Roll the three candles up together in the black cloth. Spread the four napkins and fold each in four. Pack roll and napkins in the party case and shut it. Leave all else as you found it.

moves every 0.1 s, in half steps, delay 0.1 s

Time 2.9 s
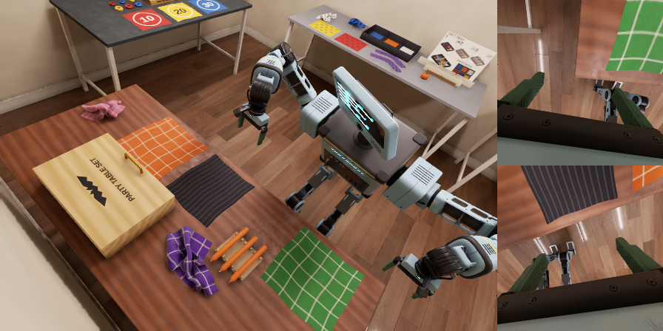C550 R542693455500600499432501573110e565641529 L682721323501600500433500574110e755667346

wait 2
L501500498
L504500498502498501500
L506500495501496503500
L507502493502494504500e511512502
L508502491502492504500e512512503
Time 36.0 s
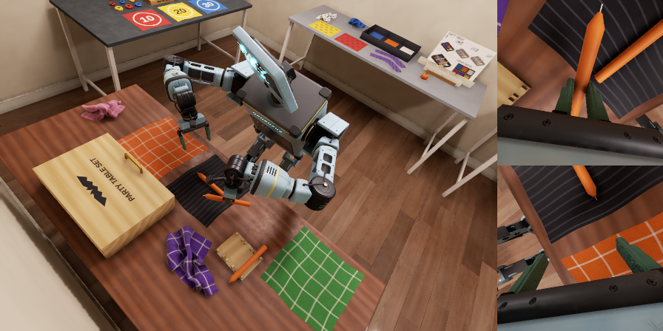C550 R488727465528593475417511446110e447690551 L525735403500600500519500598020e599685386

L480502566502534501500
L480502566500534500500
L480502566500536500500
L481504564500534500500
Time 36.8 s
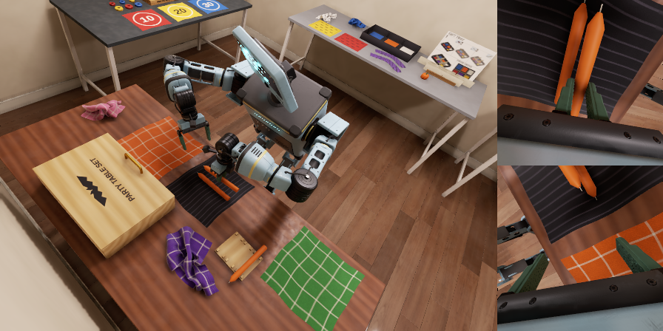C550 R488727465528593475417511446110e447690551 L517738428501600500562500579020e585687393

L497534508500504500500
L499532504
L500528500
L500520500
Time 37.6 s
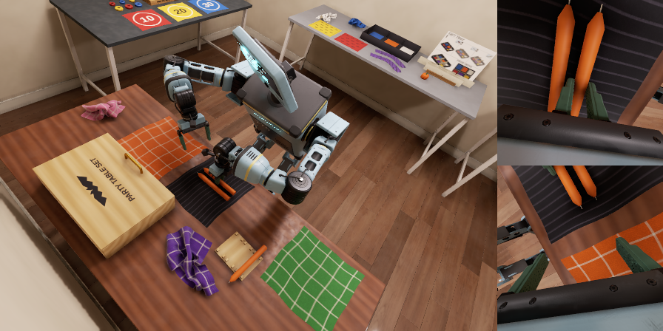C550 R488727465528593475417511446110e447690551 L517747430501600500564499576020e584691393

hold
L500500500
L500502500
L500504500
L500506500
L500506500
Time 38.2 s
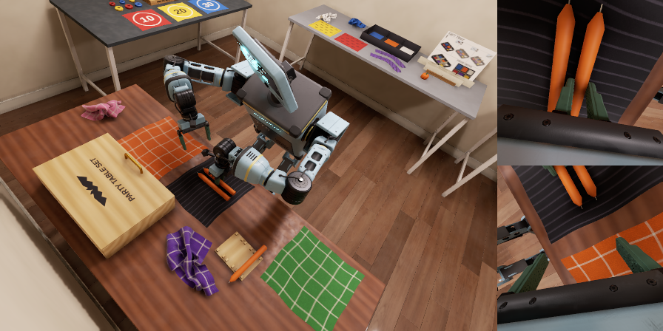C550 R488727465528593475417511446110e447690551 L517748430501600500564499577020e584692393

L500504500499502502500
L500504500
L500504500
L500500500
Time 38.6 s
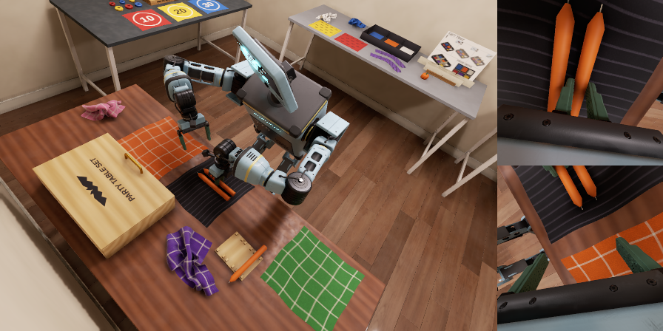C550 R488727465528593475417511446110e447690551 L517749430500600500565500576020e584692393

hold
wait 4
L500500500500500500510
L500500500500500500507
hold
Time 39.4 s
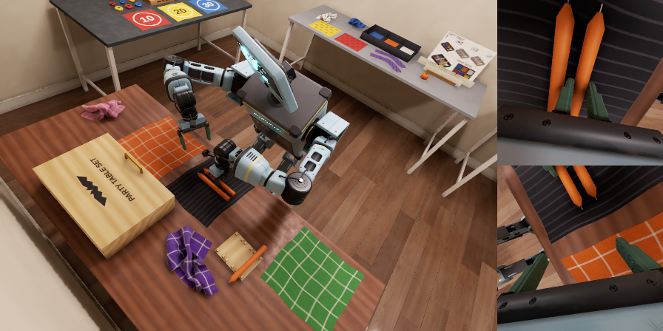C550 R488727465528593475417511446110e447690551 L517749430500600500565500576027e584692393

hold
hold
hold
L500488500
L500476500
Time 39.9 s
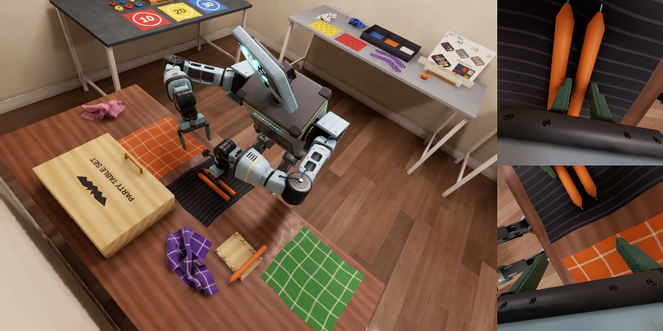C550 R488727465528593475417511446110e447690551 L517749430500600500565500576027e584692393

L500470500501498498500
L502472501
L500482500
L500494500
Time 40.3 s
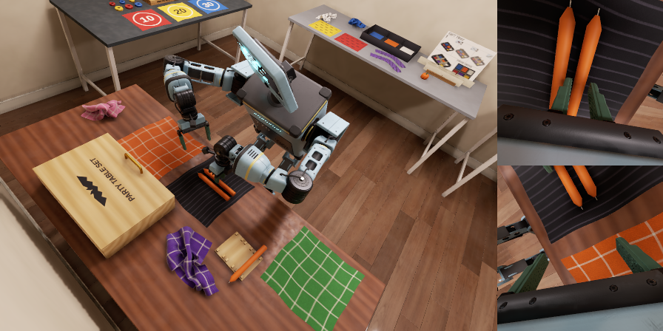C550 R488727465528593475417511446110e447690551 L517743430501600500564499577027e584690393

hold
hold
L497500498500500500540
L495500494500500500540
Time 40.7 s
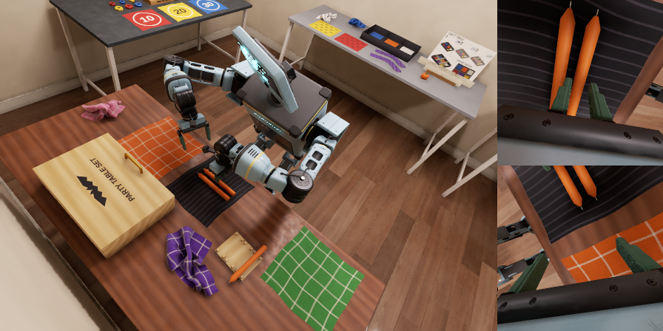C550 R488727465528593475417511446110e447690551 L516742430501600500564499577036e584689393

L494500491499500502536
L491500489
L489500488
L490504490500502500500
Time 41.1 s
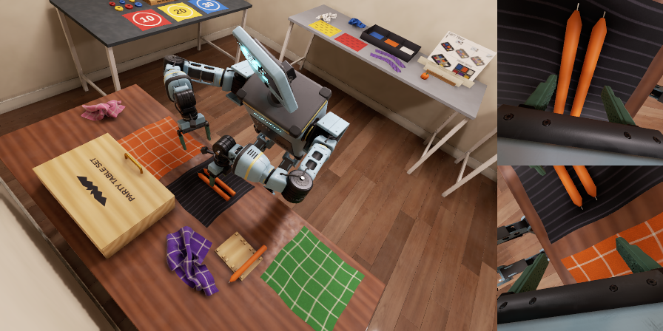C550 R488727465528593475417511446110e447690551 L515742428500600500564500577072e584690393

L493512493
L496520495
L499524497
L500526500
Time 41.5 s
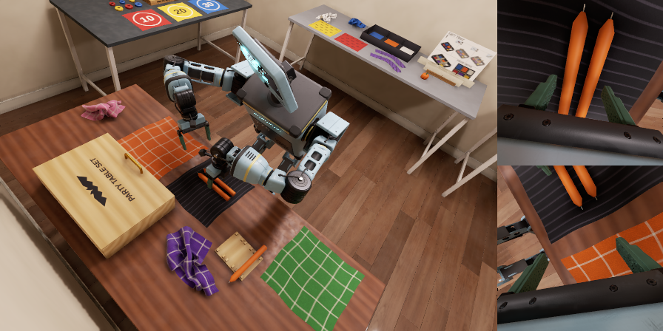C550 R488727465528593475417511446110e447690551 L514746427500600500565500576072e583692394

L500522500
L500514500
L500506500
hold
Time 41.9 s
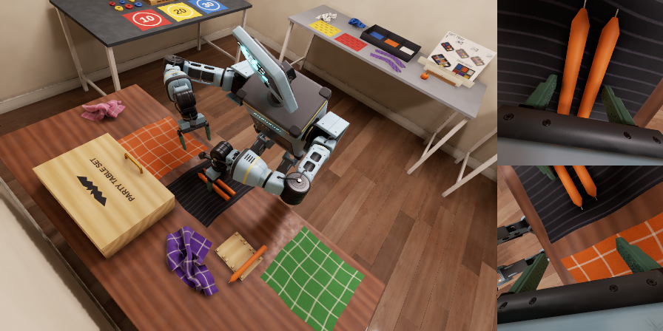C550 R488727465528593475417511446110e447690551 L514749427500600500565500576072e583694393

hold
L500500500500500500497
L500498500500500500496
hold
L500496500500500500497
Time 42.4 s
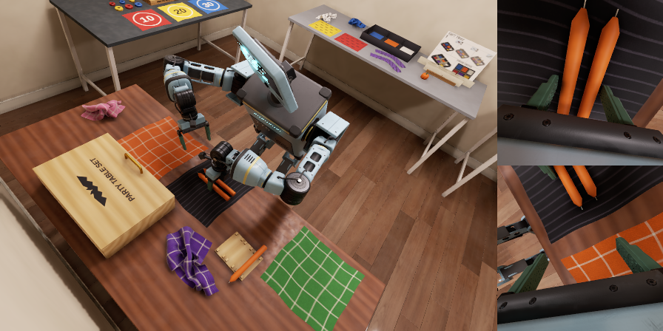C550 R488727465528593475417511446110e447690551 L514749427500600500565500576068e583694393

L500496500
L500496500500498500497
hold
L500498500500500500497
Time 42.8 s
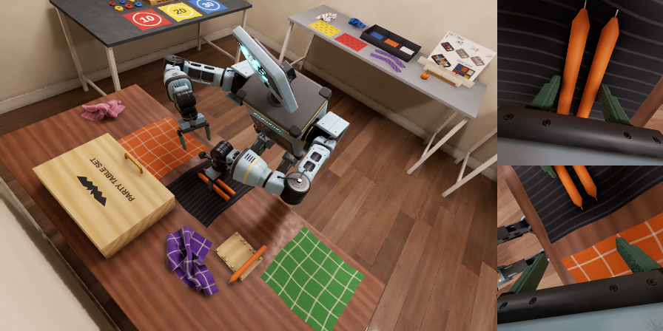C550 R488727465528593475417511446110e447690551 L514748427500600500564500577062e583693393

L500498500
L500498500500500500497
hold
L500500500500500500497
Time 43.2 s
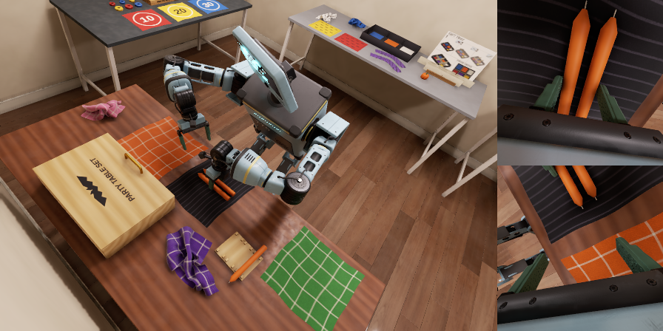C550 R488727465528593475417511446110e447690551 L514748427500600500564500576056e583693393

hold
L500500500500500500497
hold
L500500500500500500497
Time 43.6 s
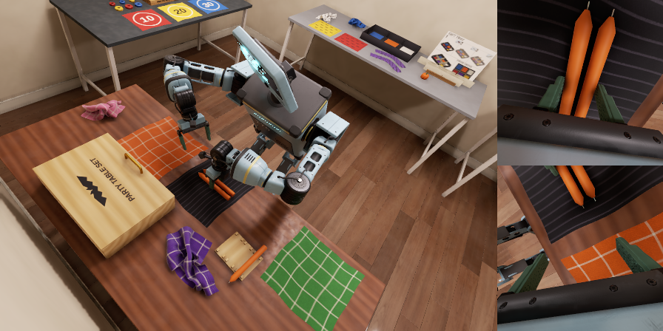C550 R488727465528593475417511446110e447690551 L514748427500600500564500576050e583693393

hold
L500500500500500500497
hold
L500500500500500500497
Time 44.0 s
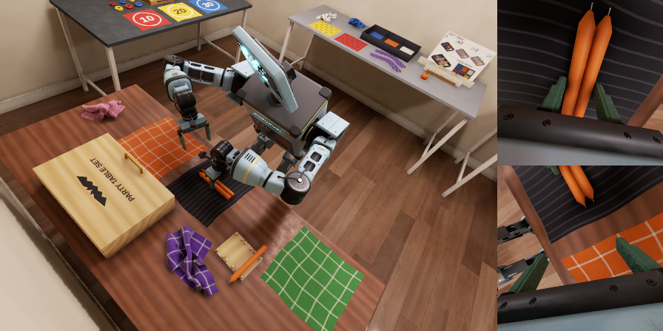C550 R488727465528593475417511446110e447690551 L514748427500600500564500576044e583693393

hold
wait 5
L500500500500500500512
hold
hold
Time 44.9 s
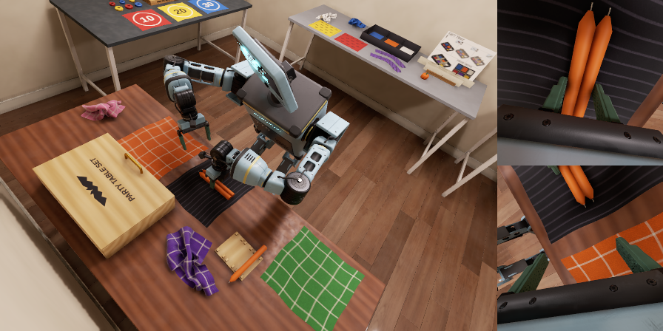C550 R488727465528593475417511446110e447690551 L514748427500600500564500576053e583693393

hold
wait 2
L500494500
L500486500
L500474500e500478500
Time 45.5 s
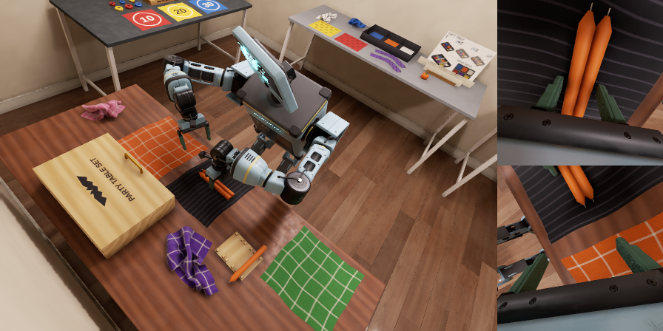C550 R488727465528593475417511446110e447690551 L514747427500600500564500576053e583693393

L501464498
L505460489500496500500
L509464477500488500500
L516474462500482500500
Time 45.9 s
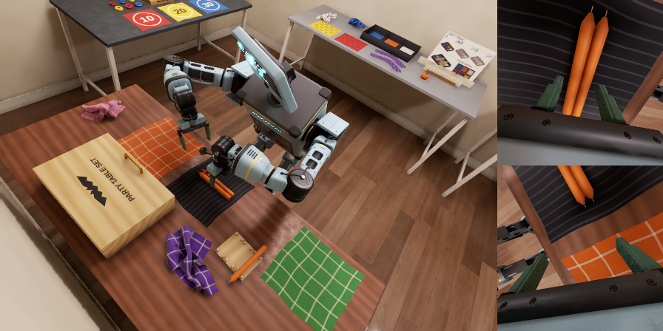C550 R488727465528593475417511446110e447690551 L515739424500600500561500579053e585688393

L522482450501476498500
L527492439501470498500
L527498431500466500500
L529500428500464500500e544496481
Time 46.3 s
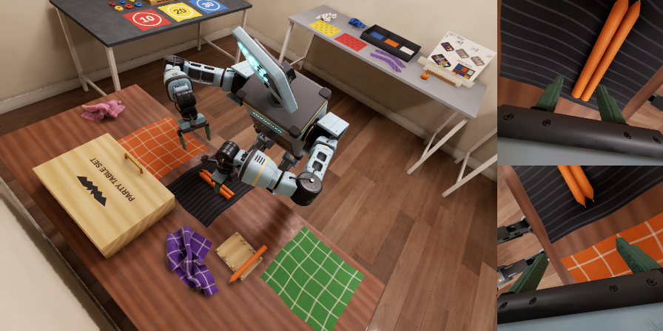C550 R488727465528593475417511446110e447690551 L520737412500600500543500590053e593687388

L529498428500464500500
L531498429500464500500
L531502429500464500500
L529500428500466500500
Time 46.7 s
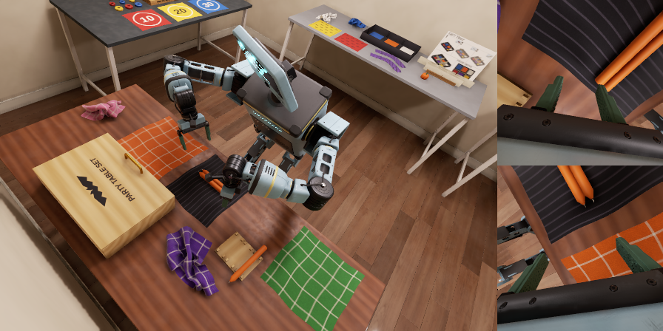C550 R488727465528593475417511446110e447690551 L527736396500600500517500599053e603687385

L529498428500466500500
L531498429500464500500e537494491
L531500429498464499500
L528498430498464499500
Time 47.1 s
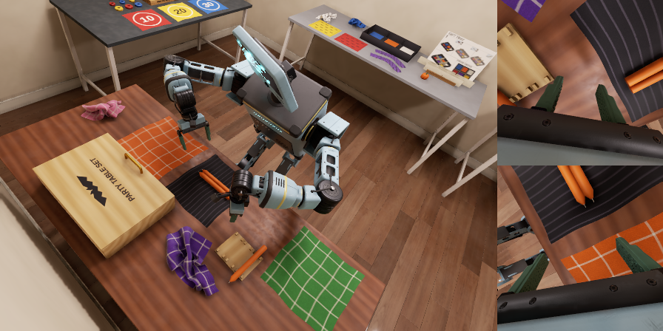C550 R488727465528593475417511446110e447690551 L534736381500600500490500600053e610687383

L529500428500464500500
L531500429500466500500
L531500429500466500500
L529498428500464500500
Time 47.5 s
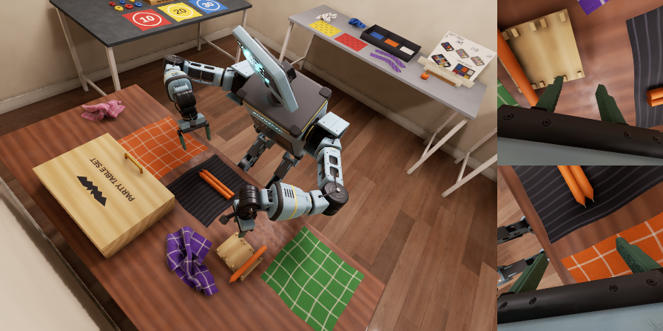C550 R488727465528593475417511446110e447690551 L539736367500600500468500595053e614687382

L529498428500464500500
L529498428500464500500e507492500
L530500431497466501500
L525504438497470501500
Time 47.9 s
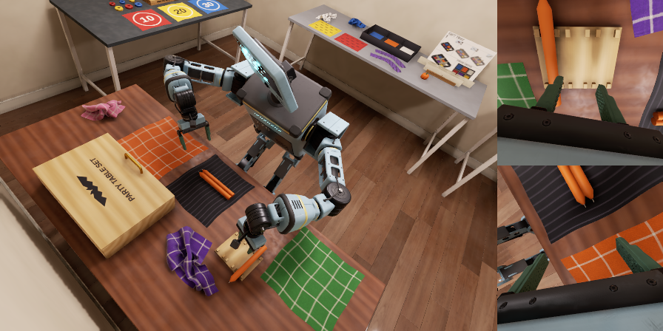C550 R488727465528593475417511446110e447690551 L546736352500600501443499582053e616687382

L521510447500474500500
L517514461500480500500
L510516475500488500500
L503514488500494500500
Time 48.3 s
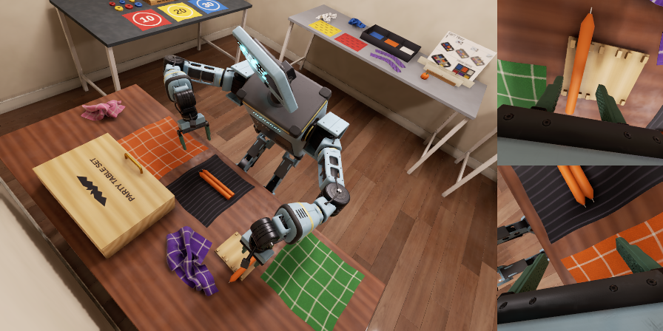C550 R488727465528593475417511446110e447690551 L550738341500600500430500571053e616688382

L501512496
hold
hold
hold
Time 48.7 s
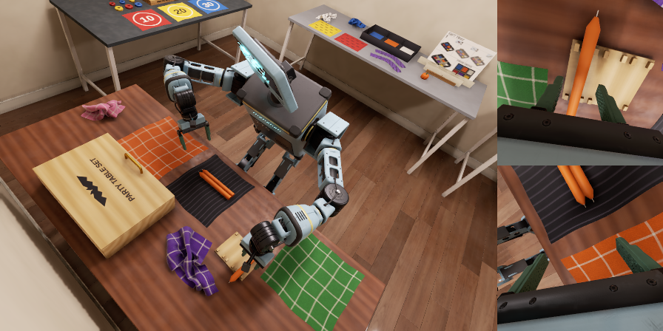C550 R488727465528593475417511446110e447690551 L551740340500600500428500570053e615689382

L500508500498500499494
L500514500
L502524501500500500494
L503528499
L501526498500500500497
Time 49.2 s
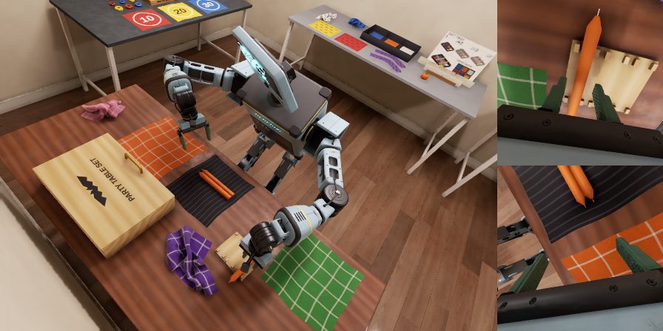C550 R488727465528593475417511446110e447690551 L551743341500600500429500570042e616691382

L500516500
L499508502
hold
L500500500
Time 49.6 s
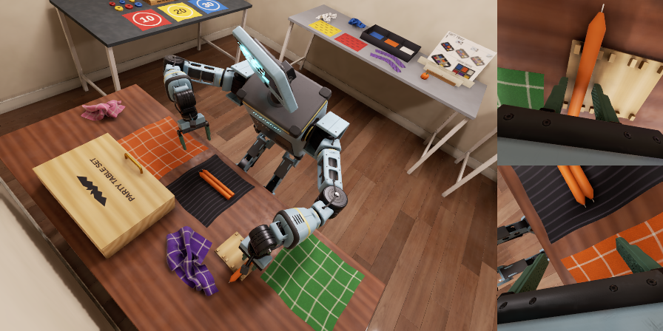C550 R488727465528593475417511446110e447690551 L551747340500600500429500570039e616692382

hold
L500500500499500502494
hold
L500500500500500500494
hold
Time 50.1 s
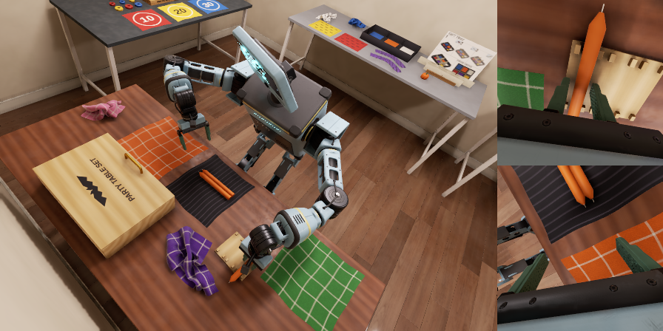C550 R488727465528593475417511446110e447690551 L551747340500600499428500570029e617693382

L500500500500500500494
L500500500
L500500500500500500494
hold
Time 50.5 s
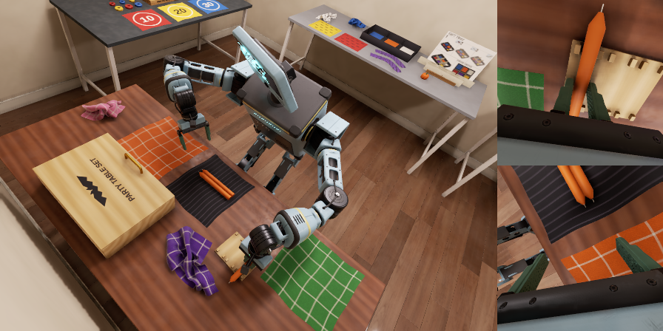C550 R488727465528593475417511446110e447690551 L551747340500600499428500570020e617693382

L500500500500500500494
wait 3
L500494500
L500484500
L500470500
L499462502e497476501
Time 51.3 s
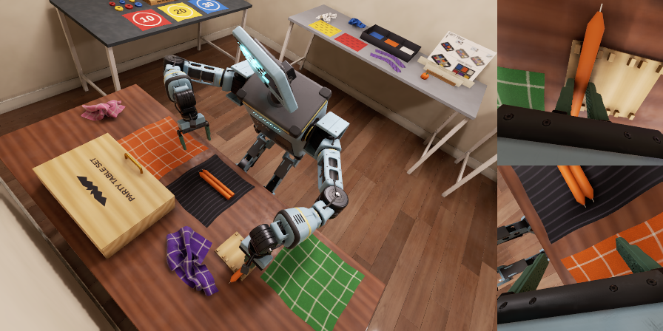C550 R488727465528593475417511446110e447690551 L551746340500600499428500570020e617692382

L496456507500504500500
L493454514500508500500
L486464532500514500500
L481478545501522498500
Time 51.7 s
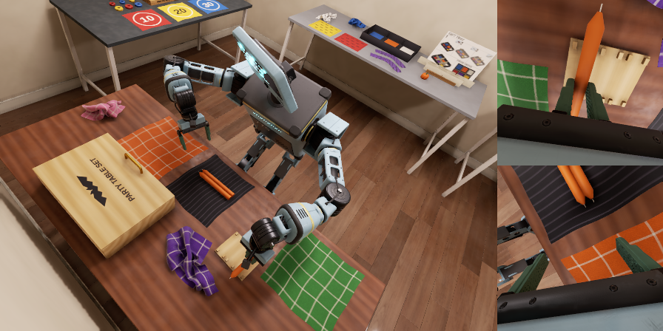C550 R488727465528593475417511446110e447690551 L550736343500600499431500573020e616687382

L477486559501530498500
L470494569500534500500
L468500575500536500500e499494502
L468500575500536500500
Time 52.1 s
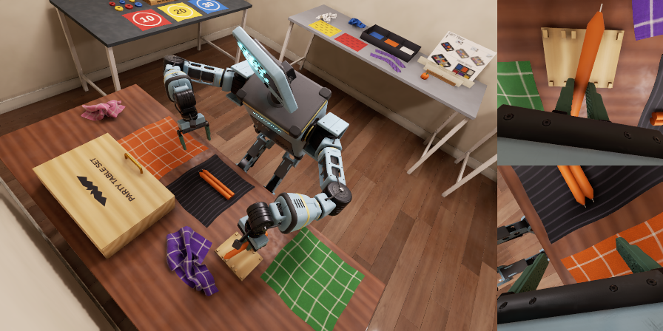C550 R488727465528593475417511446110e447690551 L545733354500600499447501585020e617686382

L468498572500536500500
L469502574503538499500
L469500574503538499500
L468500575500536500500
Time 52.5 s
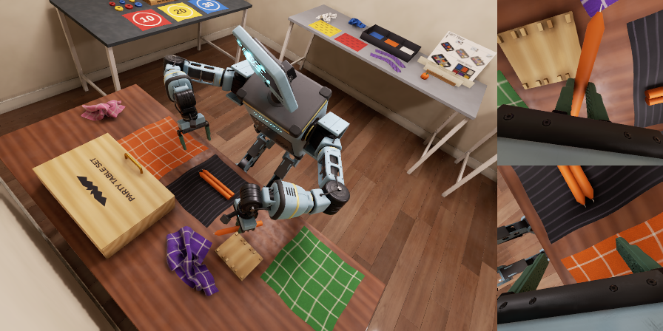C550 R488727465528593475417511446110e447690551 L538733370500600500472500596020e614686383

L468498575500536500500e469494506
L468498575500536500500e468490508
L468498572500536500500
L468500572500538500500
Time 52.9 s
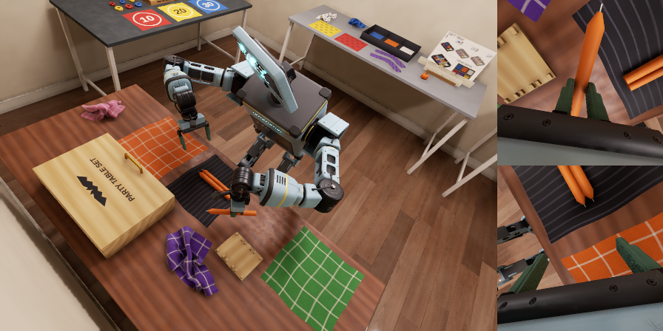C550 R488727465528593476417511446110e447690551 L530733388500600499503501600020e606685384

L469502574501536498500
L469500574500536500500
L468498575502536501500
L468498575502536501500e453496519
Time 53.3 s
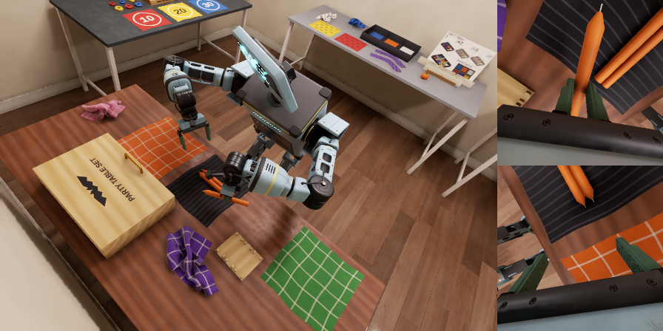C550 R488727465528593475417511446110e447690551 L524733402500600500527500596020e599685386

L468500572500536500500e455496520
L469502571500536500500e457496521
L475506562500532500500
L478510550500526500500
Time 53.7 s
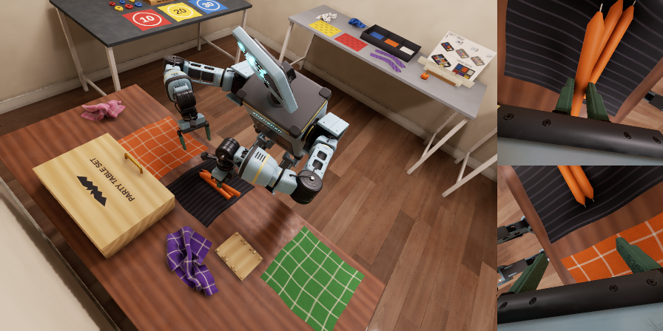C550 R487727465528593476417511446110e447690551 L516733420500600500555500584020e587685392

L485522536500518500500
L491528520500510500500
L496530509
L499528502
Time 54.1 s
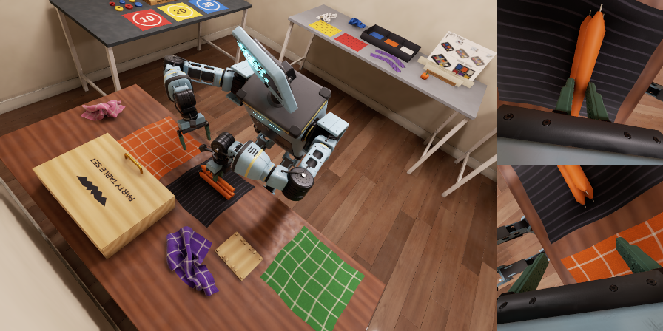C550 R488727465528593475417511446110e447690551 L514738427500600500564500577020e583688394

L500522500
L500514500
L500508500
hold
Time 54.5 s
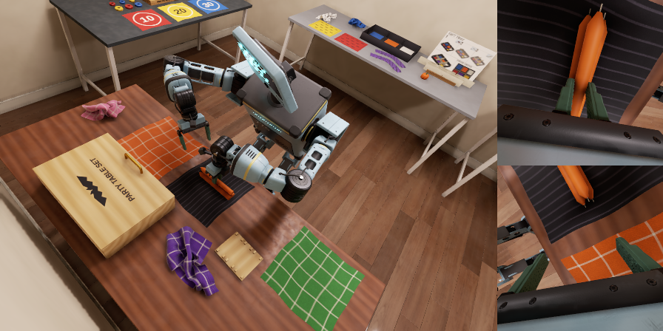C550 R488727465528593475417511446110e447690551 L513742427500600500564500577020e583690394

hold
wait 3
L500502500
hold
L501504498500502500500
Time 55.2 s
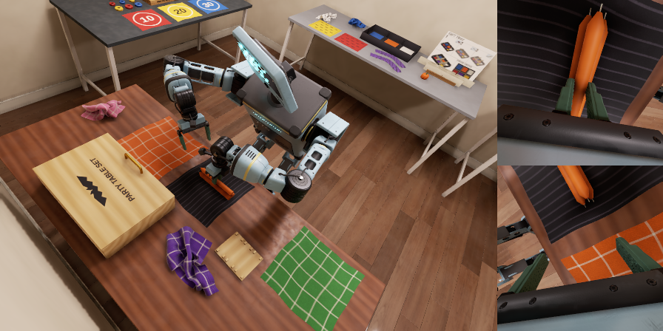C550 R488727465528593475417511446110e447690551 L513743427500600500564500577020e583690394

hold
L502504501
hold
L500502500
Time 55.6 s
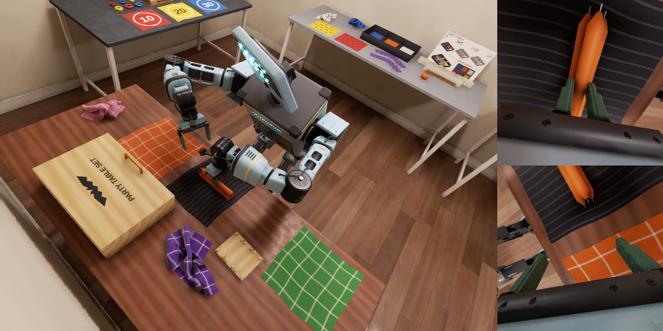C550 R488727465528593475417511446110e447690551 L514744427500600500565500576020e583690394

L501502498
L501504498
hold
L500502500
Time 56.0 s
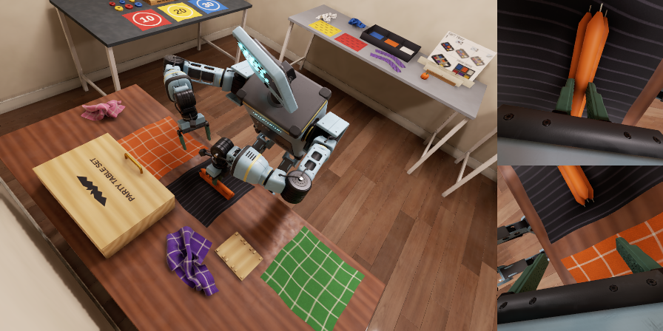C550 R488727465528593475417511446110e447690551 L514744427500600500565500576020e583691393

hold
L500500500
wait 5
L500500500500500500520
hold
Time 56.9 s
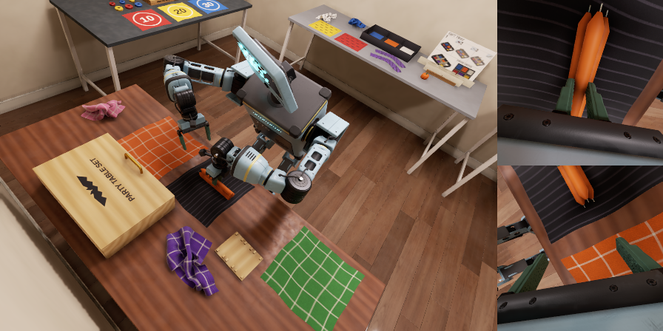C550 R488727465528593475417511446110e447690551 L514744427500600500565500576020e583691393

hold
hold
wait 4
R502500501502502501460 L500494500
R503502502502502501460 L500488500
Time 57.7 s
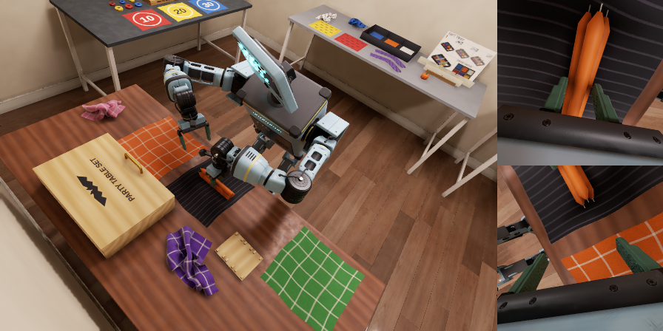C550 R488727465528593476416511446110e447690551 L514744427500600500565500576040e583691393

R505502503504504501460 L502480501
R508504506506508502460 L503474502502498501500
R514506505507510504460 L509472501502494501500
R517508504508510506472 L517474500500488500500
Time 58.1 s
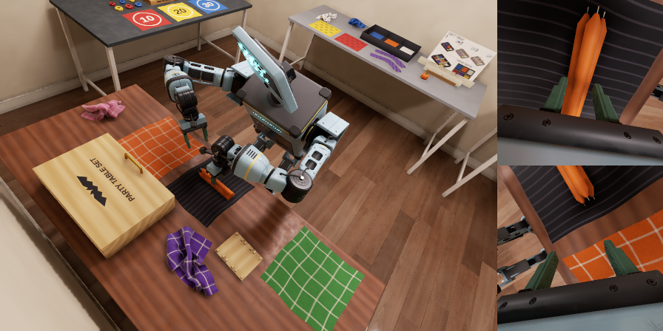C550 R489728466526594477414512450060e447689549 L514739427500600501564500577040e584688393

R521508502510512507500 L530484501500482500500
R524510500510514507500 L539492503500478500500
R527512496510514507500 L544498503501474498500
R527512499510514507500 L547500503501470498500
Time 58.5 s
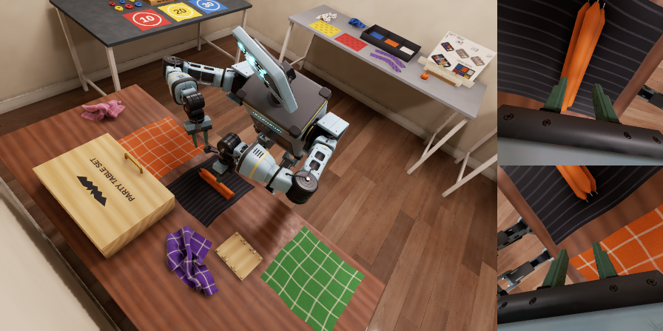C550 R493730466520596481410511458040e447688545 L520736427499600500554500584040e588687391

R527512499510516507500 L548504504500470500500
R527512496510516507500 L550504505500470500500
R528514497510514510500 L551504503501470498500e539492485
R527514499510514510500 L551502503501470498500e542492485
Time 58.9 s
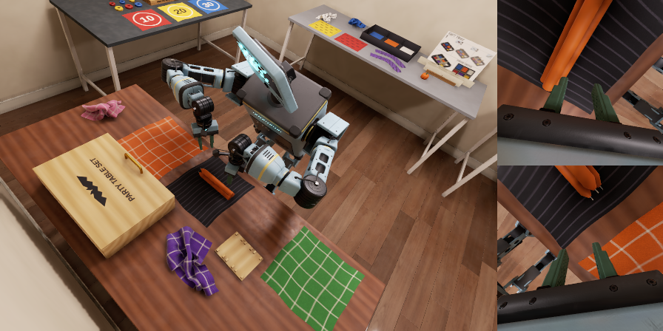C550 R500733466512598487405508471040e448686534 L532737428499600500532500595040e598687386

R528512497510516507500 L551502503500470500500
R526512498510516507500 L548504504501470498500
R526512498510514507500e514484454 L547504503501472498500
R526514498510514507500 L545506504501474498500
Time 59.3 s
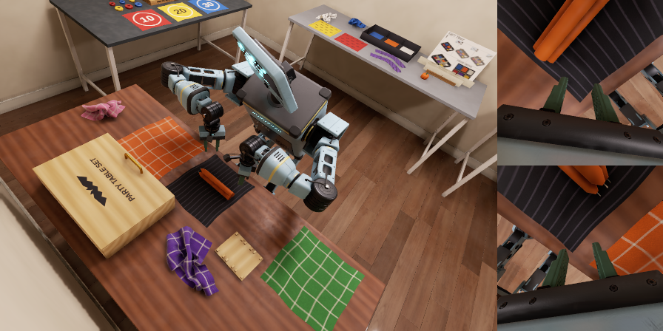C550 R506736465505600494402504483040e450684524 L543737429500600501509499600040e607687384

R521518497507512507500 L539512503500478500500
R517524500507508504500 L530518501500482500500
R512528501505506503500 L519524501500488500500
R506530499 L511528502501494498500
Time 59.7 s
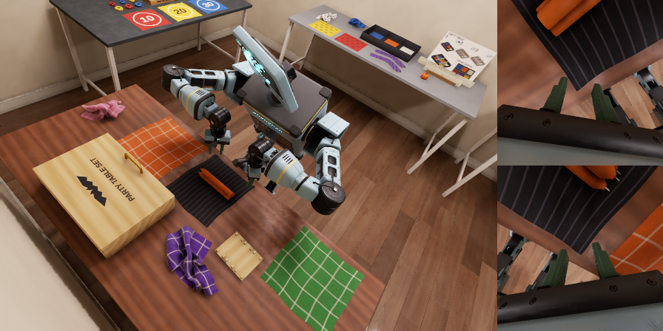C550 R510740465501600499400501491040e452685517 L550740429499600501494499600040e613689383

R502530501 L504530501
R502526501 L500526500
R500520500 L500518500
R500512500 L500512500
